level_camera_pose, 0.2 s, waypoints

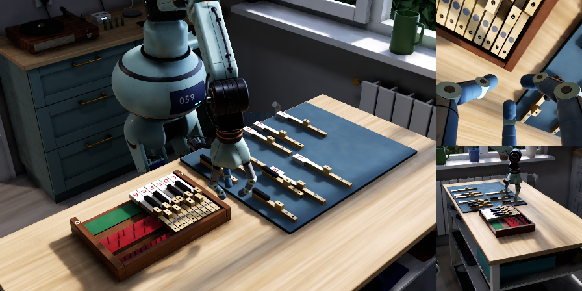R 21 738 1008, 2 100 3, 75 -4 65, 35, tips 0 -25 147, 22 13 146, -22 13 146. Base. Camera 837, -1 52 85, 100 1 0
R505684502502600503575496565035t500500500i500500500m500500500 B500500500

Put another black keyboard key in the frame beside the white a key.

R518685504501600502575498566034
